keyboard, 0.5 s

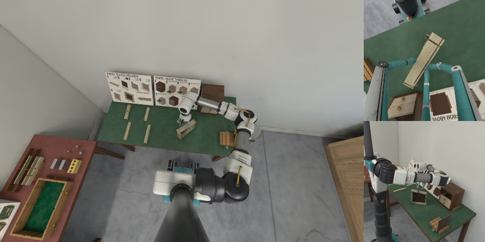R 27 1013 402, 2 100 -5, -56 5 83, 26, tips 0 -33 199, 5 12 196, -6 12 196. Base. Camera 1180, 0 92 40, 100 0 0

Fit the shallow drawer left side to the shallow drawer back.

> z31 thumb 0 -12 0 index 22 9 3 middle -22 8 3
